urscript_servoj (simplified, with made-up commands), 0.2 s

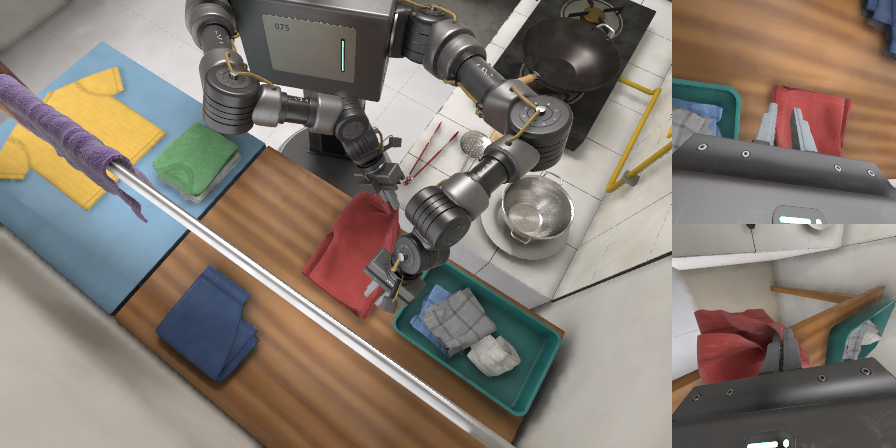R joints 105 -23 -105 97 -49 -20 -134, 388 264 823, 29 52 -81, 20 79 58, 2. L joints 111 37 -110 86 -61 16 -63, 643 259 887, 25 -28 -93, -46 -88 14, 20. Torso joints 577. Base. Camera 841 224 1751, -37 -9 -93, -22 98 -1
right: servoj([1.8338, -0.4077, -1.8262, 1.6850, -0.8557, -0.3468, -2.3396])
right: rq_move(250)
left: servoj([1.9312, 0.6532, -1.9243, 1.5061, -1.0656, 0.2793, -1.0963])
left: rq_move(209)
set_torso([0.577])
set_base([0.000, 0.000, 0.0000])

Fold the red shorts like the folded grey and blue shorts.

right: servoj([1.8333, -0.4083, -1.8266, 1.6834, -0.8553, -0.3461, -2.3405])
right: rq_move(222)
